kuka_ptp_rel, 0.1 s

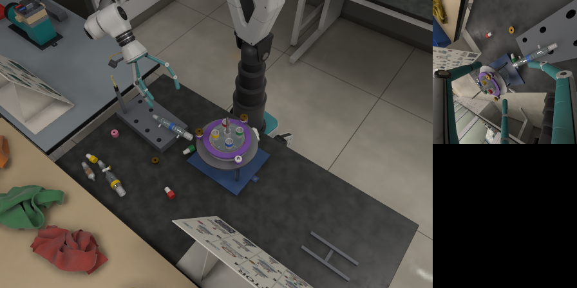R joints 63 51 -59 109 -80 71 14, 467 -17 231, 0 64 -77, -82 -44 -37, 124, tips 0 -68 200, 60 35 200, -60 34 200. Torso joints 333. Base. Camera 861 740 1130, -37 -43 -82, -74 67 -2

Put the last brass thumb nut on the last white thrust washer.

PTP_REL {A1 2.12, A2 -3.53, A3 -1.17, A4 -2.70, A5 -1.98, A6 2.17, A7 -7.80}
GRIP(103.9)
SET_thumb({thumb_x 0.0, thumb_y 3.6, thumb_z 0.0})
SET_index({index_x -2.8, index_y -1.6, index_z 0.0})
SET_middle({middle_x 2.8, middle_y -2.0, middle_z 0.0})
